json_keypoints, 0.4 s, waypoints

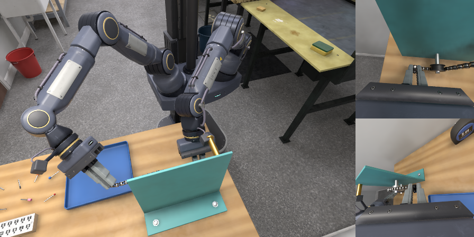R 541 -507 157, 63 44 -64, -9 -78 -62, 9. L 572 -245 56, 57 -6 -82, -11 -99 0, 9. Camera 812 -408 674, -60 23 -77, 38 92 -3
{"right": {"points": [465.7, -560.3, 233.9, 542.7, -496.0, 166.4, 540.2, -518.9, 148.1]}, "left": {"points": [502.9, -237.5, 153.9, 569.8, -259.7, 55.7, 573.2, -230.8, 55.8]}}

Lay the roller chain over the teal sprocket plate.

{"right": {"points": [467.4, -539.7, 160.1, 544.7, -471.6, 97.7, 543.1, -485.7, 83.6]}, "left": {"points": [503.4, -232.7, 129.8, 570.8, -250.3, 31.6, 573.1, -230.4, 31.6]}}
